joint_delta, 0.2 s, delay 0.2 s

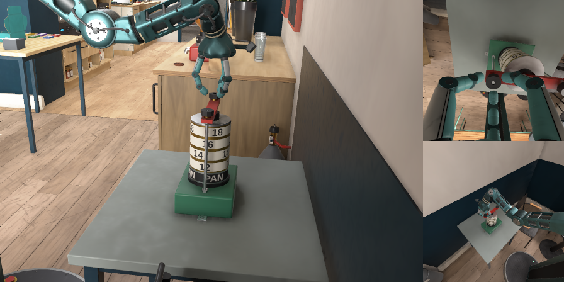R joints 13 45 69 36 -94 123, 630 -65 288, 0 0 -100, -62 -79 0, 38, tips 0 -29 152, 23 13 152, -23 13 152. Torso joints 787. Base. Camera 451 -1144 561, 15 92 -36, 99 -15 4

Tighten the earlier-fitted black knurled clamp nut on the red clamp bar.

R488460668420480707555t500472501i526514501m475515500 B500500500
